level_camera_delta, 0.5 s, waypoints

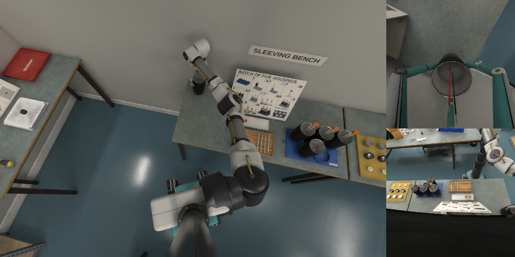R 40 1020 739, 0 100 0, -95 0 31, 83, tips 0 -46 199, 43 25 199, -42 24 199. Base. Camera 1157, 0 93 36, 100 0 0

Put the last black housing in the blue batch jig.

R490470324500500500485t500520497i472484495m527484494 B500500500
